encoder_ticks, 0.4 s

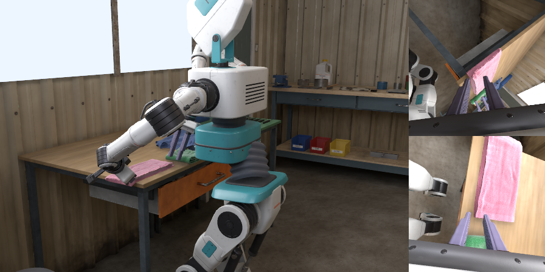R joints 127 6 -130 137 -116 36 48, 301 -2 848, 22 26 -94, 97 0 23, 31. L joints 91 113 -126 121 -34 42 -143, 302 295 841, 40 -76 -51, 82 5 56, 33. Torso joints 316. Base. Camera -670 1351 1303, 51 -83 -22, -85 -52 0
3495,2116,565,3604,730,2458,2592,31,3081,3331,615,3421,1658,2529,426,33,316,0,0,2048

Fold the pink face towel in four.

3570,2155,551,3606,873,2396,2459,37,3063,3279,656,3328,1725,2639,538,38,316,0,0,2048
